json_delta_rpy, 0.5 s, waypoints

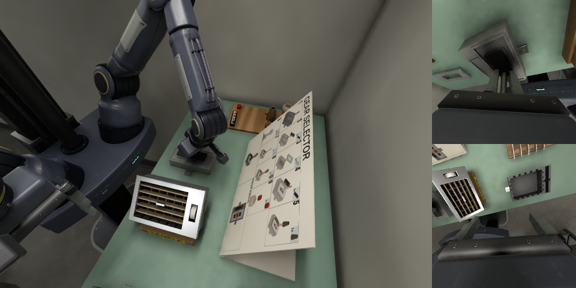R 380 -220 284, 0 0 -100, 0 -100 0, 110. L 356 158 70, -44 16 -88, -34 -94 0, 22. Base. Camera 632 -181 592, -31 58 -75, 89 45 -2

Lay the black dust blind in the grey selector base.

{"left": {"position": {"x": 0.6, "y": -0.9, "z": -9.5}, "grip": 0.00}, "base": {"forward": -0.2, "left": -0.1, "turn_left": 0.0}}
